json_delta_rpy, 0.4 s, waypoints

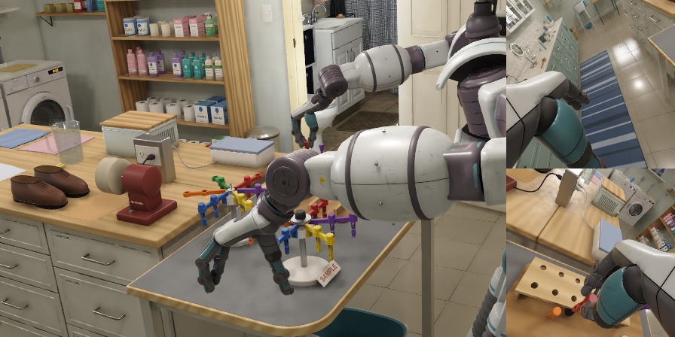R 632 -533 214, -1 0 -100, 91 -40 -1, 10, tips 22 41 153, 34 70 154, 9 74 155. L 423 601 335, 0 0 -100, -100 0 0, 119, tips 21 14 152, 30 -130 154, 6 -130 154. Base. Camera 2 1582 952, 35 -87 -35, -94 -33 -9

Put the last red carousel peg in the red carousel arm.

{"right": {"position": {"x": 72.5, "y": 107.2, "z": 34.9}, "rotation": {"roll": 0.0, "pitch": 0.0, "yaw": 3.9}, "grip": 0.00, "thumb": {"thumb_x": -0.1, "thumb_y": 8.7, "thumb_z": -2.1}, "index": {"index_x": -1.1, "index_y": -3.1, "index_z": -0.8}, "middle": {"middle_x": 0.3, "middle_y": -7.0, "middle_z": -2.0}}, "left": {"position": {"x": 0.1, "y": 0.4, "z": -0.2}, "rotation": {"roll": -0.1, "pitch": -0.1, "yaw": 0.0}}, "base": {"forward": 0.1, "left": 0.0, "turn_left": 0.0}}
